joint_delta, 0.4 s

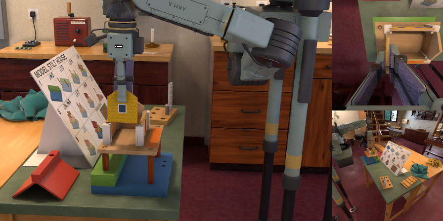R joints -94 108 69 97 69 106 -3, 578 319 234, 1 1 -100, -10 -100 -1, 5. Torso joints 617. Base. Camera 485 1316 510, -1 -95 -30, -100 1 1

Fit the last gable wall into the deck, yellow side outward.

R497494506510505492492495 B500500500
